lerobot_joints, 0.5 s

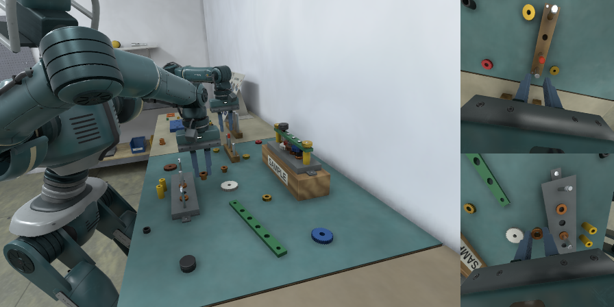R joints 112 11 -110 102 -71 71 -28, 389 13 82, 0 0 -100, -93 -38 0, 22. L joints 121 77 -118 113 -83 89 -34, 390 375 98, 0 0 -100, -93 -38 0, 26. Torso joints 346. Base. Camera 595 -593 384, -19 91 -37, 98 17 -8
{"right_j1.pos": 111.9, "right_j2.pos": 11.0, "right_j3.pos": -109.9, "right_j4.pos": 101.7, "right_j5.pos": -71.2, "right_j6.pos": 71.4, "right_j7.pos": -28.3, "right_grip.pos": 20, "left_j1.pos": 120.6, "left_j2.pos": 77.1, "left_j3.pos": -117.9, "left_j4.pos": 112.8, "left_j5.pos": -83.2, "left_j6.pos": 89.2, "left_j7.pos": -33.8, "left_grip.pos": 23, "t1.pos": 345.8, "forward.pos": 0.0, "left.pos": 0.0, "turn_left.pos": 0.0}

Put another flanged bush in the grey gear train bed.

{"right_j1.pos": 115.6, "right_j2.pos": 12.9, "right_j3.pos": -109.6, "right_j4.pos": 115.1, "right_j5.pos": -71.6, "right_j6.pos": 68.3, "right_j7.pos": -17.9, "right_grip.pos": 0, "left_j1.pos": 120.7, "left_j2.pos": 77.0, "left_j3.pos": -117.9, "left_j4.pos": 112.8, "left_j5.pos": -83.2, "left_j6.pos": 89.2, "left_j7.pos": -33.7, "left_grip.pos": 23, "t1.pos": 345.8, "forward.pos": 0.1, "left.pos": 0.1, "turn_left.pos": 0.0}
